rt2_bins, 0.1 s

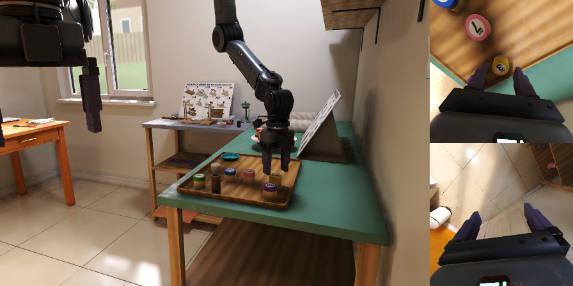R 443 -400 307, 0 0 -100, 0 100 0, 94. L 323 214 68, 0 0 -100, 29 96 0, 55. Base. Camera 834 -465 374, -74 62 -26, 65 76 -2

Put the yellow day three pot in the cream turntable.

0 128 128 128 128 128 128 0 128 128 128 128 128 128 104 128 128 128
